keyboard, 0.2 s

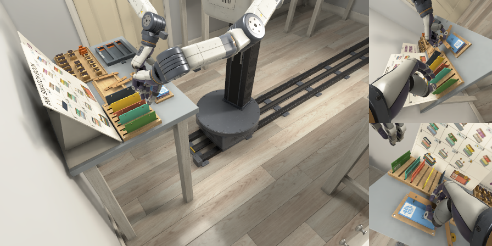R -187 602 828, 19 97 -16, -82 7 -56, 4, tips 19 32 107, 20 58 108, 6 45 63, -10 43 56, -22 42 51. L -158 529 626, -32 94 -8, 53 11 -84, 13, tips 15 -33 124, 23 -61 125, 6 -61 125, -10 -40 66, -22 -39 60. Base. Camera 1467, -5 72 69, 100 6 0

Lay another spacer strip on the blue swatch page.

R> f4 x4
